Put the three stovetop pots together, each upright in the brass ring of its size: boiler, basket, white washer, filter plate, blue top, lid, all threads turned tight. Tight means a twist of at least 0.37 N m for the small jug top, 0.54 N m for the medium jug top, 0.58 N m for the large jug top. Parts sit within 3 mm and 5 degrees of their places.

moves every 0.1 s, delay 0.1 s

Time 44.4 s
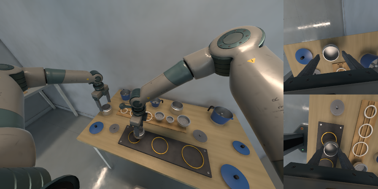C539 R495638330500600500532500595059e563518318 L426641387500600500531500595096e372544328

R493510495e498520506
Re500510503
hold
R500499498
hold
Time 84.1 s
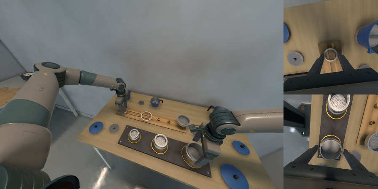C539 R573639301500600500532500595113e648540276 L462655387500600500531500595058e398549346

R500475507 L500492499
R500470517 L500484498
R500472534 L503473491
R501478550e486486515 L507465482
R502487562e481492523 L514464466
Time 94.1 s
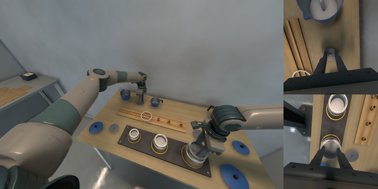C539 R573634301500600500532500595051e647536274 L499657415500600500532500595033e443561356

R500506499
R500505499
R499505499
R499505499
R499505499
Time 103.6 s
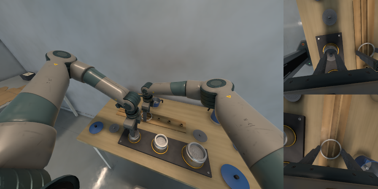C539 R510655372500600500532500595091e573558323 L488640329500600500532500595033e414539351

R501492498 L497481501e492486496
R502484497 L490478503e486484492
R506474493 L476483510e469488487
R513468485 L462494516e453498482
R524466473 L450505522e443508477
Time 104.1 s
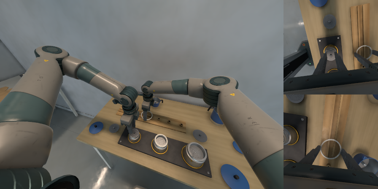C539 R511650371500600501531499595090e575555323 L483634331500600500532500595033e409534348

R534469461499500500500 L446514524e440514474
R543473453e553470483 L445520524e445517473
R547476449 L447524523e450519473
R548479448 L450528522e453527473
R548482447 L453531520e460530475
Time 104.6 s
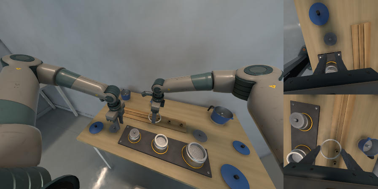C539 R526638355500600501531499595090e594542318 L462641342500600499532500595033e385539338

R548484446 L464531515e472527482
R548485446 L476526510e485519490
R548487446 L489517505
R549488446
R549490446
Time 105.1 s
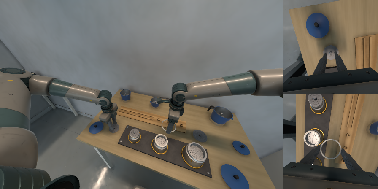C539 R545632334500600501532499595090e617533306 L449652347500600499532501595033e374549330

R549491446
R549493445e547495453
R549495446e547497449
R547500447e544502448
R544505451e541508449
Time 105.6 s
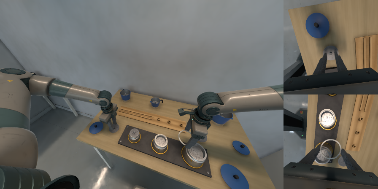C539 R565629312500600501532499595090e637530287 L449652348500600500532500595033e374550331

R533512463
R520515477
R509512489
hold
hold
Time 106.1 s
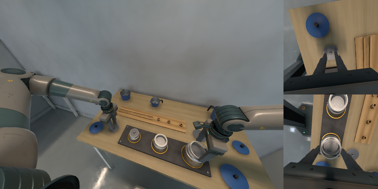C539 R575634301500600500532500595090e649535273 L449652348500600500532500595033e373550331

hold
hold
hold
R500500499
hold
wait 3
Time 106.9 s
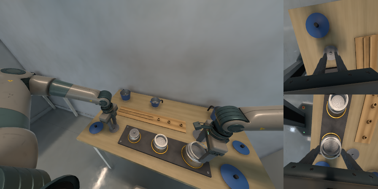C539 R575634301500600500532500595090e649535272 L449652348500600500532500595033e374550331

hold
R499500499
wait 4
R499499499 L500500499
R498499500 L500502499
R496500500 L500504499
R495500500 L500505499
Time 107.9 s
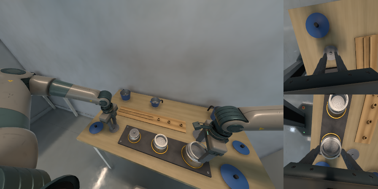C539 R575634301500600500532500595090e649535273 L449653348500600500532500595033e374550331

R495501500 L500505499
R497501500 L500505499
R499503499 L500505499
R500504499 L500505499
R500505499 L500505499
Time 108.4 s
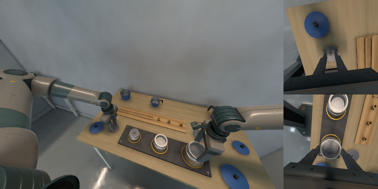C539 R573635301500600500532500595090e648536275 L449655348500600500532500595033e374551331

R500505499 L500505499
L500504499
R500502499
hold
hold
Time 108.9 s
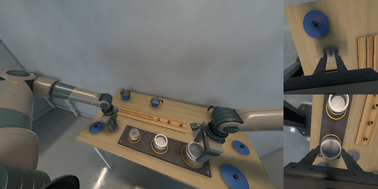C539 R573636301500600500532500595090e648537275 L449657348500600500532500595033e375552332

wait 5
R501500500
hold
R500500500
R500500499
R500500498
hold
R501500498
hold
R500500499
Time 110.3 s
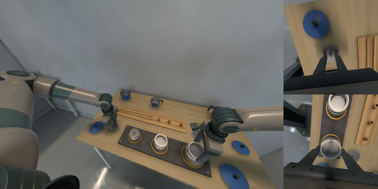C539 R573636301500600500532500595090e648537275 L449657348500600500532500595033e375552332

R500500499
hold
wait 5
R500499499501500500517 L500499499500500500474
hold
R500498499
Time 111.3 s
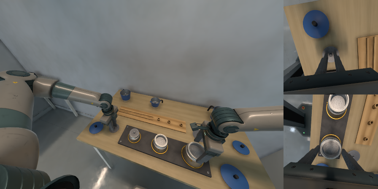C539 R574636301500600500532500595107e648537275 L449657348500600500532500595013e375552332

R500497499
R500491499
R501485501e499488497 L500498499
R507477508e502483491 L500491499
R516474517e504482486 L501481498
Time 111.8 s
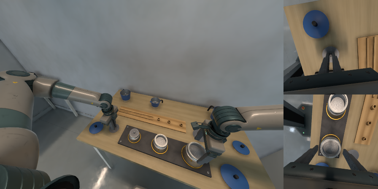C539 R574633301500600501531499595107e648536274 L449657348500600500532500595012e374552331

R527477530e507488483 L507468496
R536485540e507495485 L516459492
R541497546e506504491 L531457487
R542508548e503509498 L545461482
R540521546 L555467478
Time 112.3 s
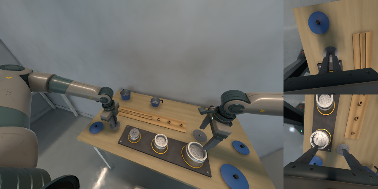C539 R586627316500600500531500595107e651531269 L455644345500600500531500595012e376547332

R537531543 L559472476e554480533
R531543535 L561475475e562481533
R524550527 L562478474e565482531
R515551517 L563481473e569485528
R508546509 L563484473e571488524
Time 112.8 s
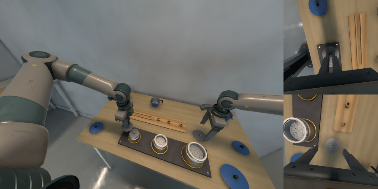C539 R599642332500600499532501595107e650539272 L480633336499600500531500595012e398538345

R502531503 L563487473e573490520
L564488474e574492516
R499504499 L564492473e575495512
L564495473e575499508
L562502474e572505505
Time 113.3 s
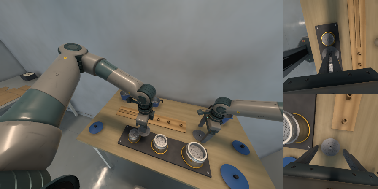C539 R600652333500600500532500595107e649546275 L506628325499600500531500595012e429533353

L557509476e567511502
L542516482e552515500
L525520489
L510515495
L502508498
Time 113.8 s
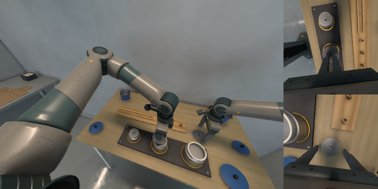C539 R600652333500600501532499595107e648546275 L525633318499600500532501595012e454536354

hold
hold
hold
hold
hold
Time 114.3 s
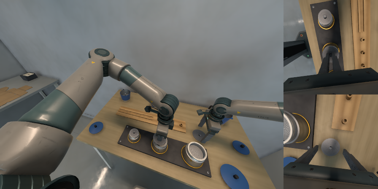C539 R600652333500600501532499595107e649546275 L526634317500600500532500595012e455538355

hold
hold
hold
R498498500 L497499500
hold
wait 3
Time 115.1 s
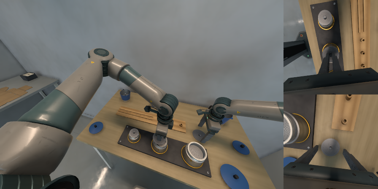C539 R600652333500600501532499595107e649546275 L525634317500600500532500595012e455538355

R499499499500500500460
R499501499500500500460 L500500499
R499503499500500500460 L502500498
R499504499500500500461 L504500497
R499505500 L505500497
R499505500 L504502497
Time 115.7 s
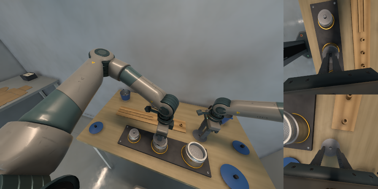C539 R600653333500600500532500595034e649546275 L526634317500600500532500595012e456538355

R498505499 L503503498
R498504499 L501505499
R498504499 L500505499
R499505499 L499506499
R499505500 L499506499
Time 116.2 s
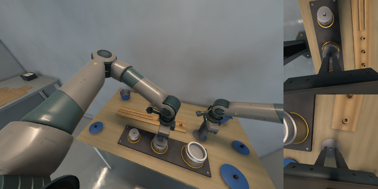C539 R600655333500600500532500595033e648548276 L528636317500600500532500595012e457539354

hold
L499502499
hold
hold
hold
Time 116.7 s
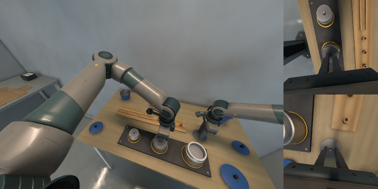C539 R600657334500600500532500595033e648549276 L528638317500600500532500595012e458541355

R499499499
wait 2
R499499499500500500474 L499499499500501500540
L499498499500500500540
L499498499500500500540
L499496500501500500540
L499492500500500500536
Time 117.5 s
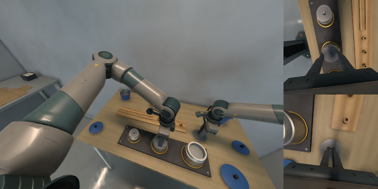C539 R600657334500600500532500595012e648549276 L528637317500600500532500595075e458541355

R499498499 L499486502500499500500
R499491499 L499481514500493500500
R498481499 L499478529500487500500
R497464497 L500480546500480500500e477489501
R494451493 L500485557500475500500e478493501
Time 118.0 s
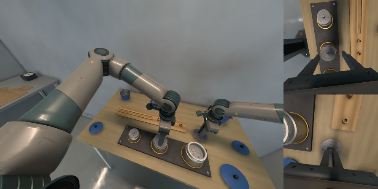C539 R600654333500600501531500595012e648548275 L528631322500600500523500597096e455537354

R488445484 L500490564500472500500e481497501
R480446473 L500493567501470500500
R472454463e501473489 L500495568501470500500
R466462455e500476491 L500498568501470499500
R462471450e497480496 L500500567501470499500
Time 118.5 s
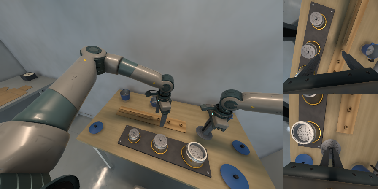C539 R593633325500600501532499595012e651537269 L529628349499600499483501599096e448536355

R460479448 L500502568501470500500
R460489448 L500503567501470500500
R463498451 L501505567501471500500
R472508463 L501506567502471500500
R482513477 L501509566502471500500
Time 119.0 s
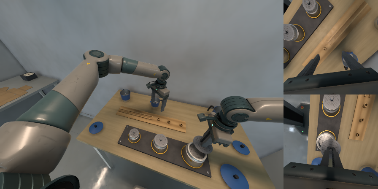C539 R578627304500600501532499595012e650531268 L529629378500600499443501582096e449540355

R491512489e497506508 L501512564502472500500
R496507495 L501516558501475500500
L501518544501480500500
L500518529502487500500
L500513514502493500500
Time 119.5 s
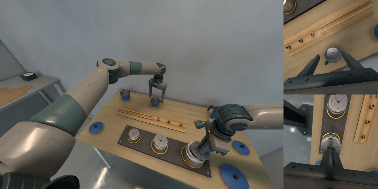C539 R575631300500600500532500595012e649533271 L530635401500600498418501557096e460548355

hold
hold
hold
hold
hold
hold
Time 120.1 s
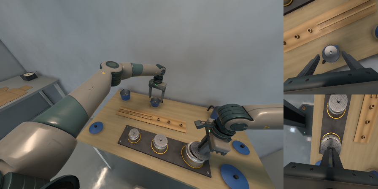C539 R575631300500600500532500595012e649533271 L530638404500600500415500553096e462551355

L499500499
L499502499
L499505499
L499506499
R498499500 L499506499
R496500500 L498506499
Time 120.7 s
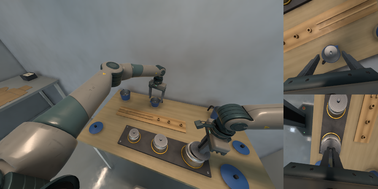C539 R575631300500600500532500595012e649533271 L530639404500600500415500553096e463552355

R494500501 L498506499
R493500501 L498506499
R494501502 L498506499
R495503501 L499506499
R496504500 L499506499
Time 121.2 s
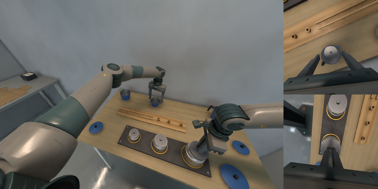C539 R573631301500600500532500595012e647533273 L530642404500600500415500553096e463554354

R497505500 L499506499
R498505499 L498506499
R499505499 L498506499
R499504499
L499502499
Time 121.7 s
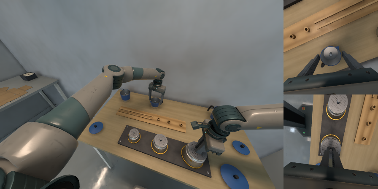C539 R573634301500600500532500595012e647535275 L530645404500600500415500553096e463556354

hold
hold
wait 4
R499499499500500499540 L498499499500500500478
R499499499500500499540
R498498499500500500540
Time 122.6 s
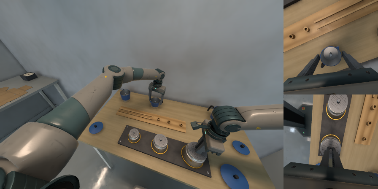C539 R573634301500600500532500595023e647535275 L530646404500600500415500553085e464556354

R498497500500500500540 L499498499
R498492500500500500535 L498490499
R498486502500499501500 L497481496500498500500
R493481512497496504500 L492471485500493499500
R486479524494492508500 L486467471500486499500e470469504
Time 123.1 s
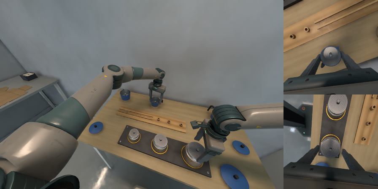C539 R573632301500600500531500595099e647534274 L530644404499600500415500553083e463555354

R476482539491487513500 L478466456500479499500
R467485549489483518500 L473469447500474500500
R459491554488480523500e480522534 L470472440499471500500
R453494553488479526500 L469475438498469500500
R447498549490478529500 L468477436498468500500
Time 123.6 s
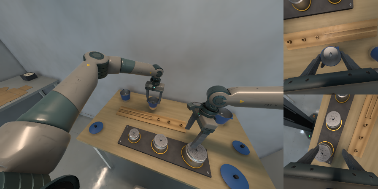C539 R563626317482597486512517598099e643535281 L522631388500600502404500527083e446540355

R442500544491478531500 L468479436498468500500
R436503536492479532500 L468481435499468500500e467472491
R432505530494480533500 L468483435499468500500e470474490
R429509521495482534500 L468484434499467501500e473474489
R428512514496484534500 L468486434498467500500e475479489
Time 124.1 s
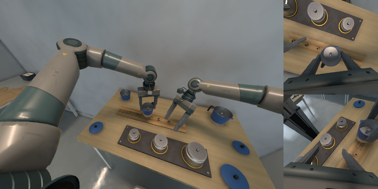C539 R540626335452579462472527592099e628555299 L509623362501600502402501482083e429527352

R428516507497486533500 L468488433498467501500e478480489
R429519501498488532500 L469491434498468500500e480483490
R433525496499491529500 L470497438499470500500e485486491
R439530493500493526500 L474503445499473500500e489493495
R454535493500495519500 L481510460499480501500
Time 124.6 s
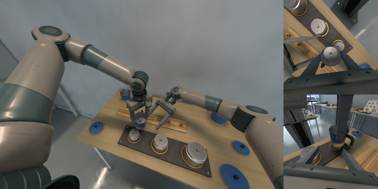C539 R511632339431548446444511582099e608582309 L497619336501600501420501440083e419518347

R469535494500497513500 L489515476499488501500
R484526496 L496513489
R494514497500500503500 L499507495
hold
hold
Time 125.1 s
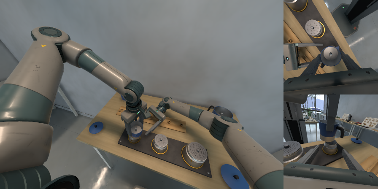C539 R498645337426534442439501579099e595598308 L492624325500600500433500426083e419519347

hold
hold
hold
hold
L501499499
R502499498 L502499498
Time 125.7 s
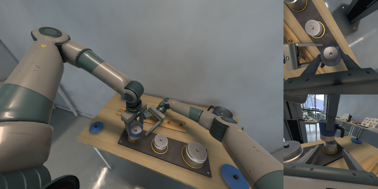C539 R498645337425534443439500579099e595598308 L492624325500600500433500426083e419519347

L503499498
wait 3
L500499499
hold
R500499498
R498500497
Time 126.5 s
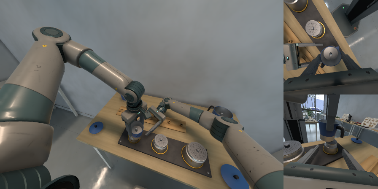C539 R498645337425534443439500579099e595598308 L492624325500600500433500426083e420519347

R497501496
R495502495
R495502495
R495501494
R495501494
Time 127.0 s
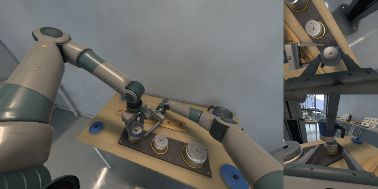C539 R496646336426534443439500579099e595599308 L492624325500600500433500426083e419519348

R495501494
R495502495 L500499499
R495502495 L498500501
R495502495 L496501502
R495501495 L495501503
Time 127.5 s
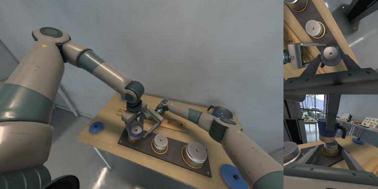C539 R494647334426534443439500579099e594600308 L492624326500600500432500426083e419519348

R495501495 L495501503
R495501495 L495501503
R496501494 L495501503
R496501494 L495501503
R496501494 L496501503
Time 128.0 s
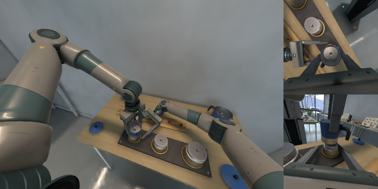C539 R492648333425534443439500579099e594601307 L490625328500600500432500426083e416521347

R495502495 L496501503
R495502495 L496502503
R495502495 L496503502
R495501495 L497504501
R495501495 L499505500
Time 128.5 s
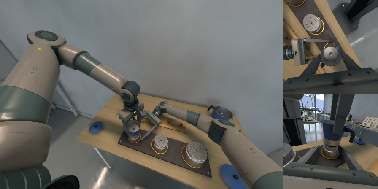C539 R490649331425534443439500579099e594602307 L488626329500600500433500426083e414522347

R495501494 L500505500
R496502494 L501505499
R496502494 L501506499
R495501495 L501506498
R501498500 L500498498
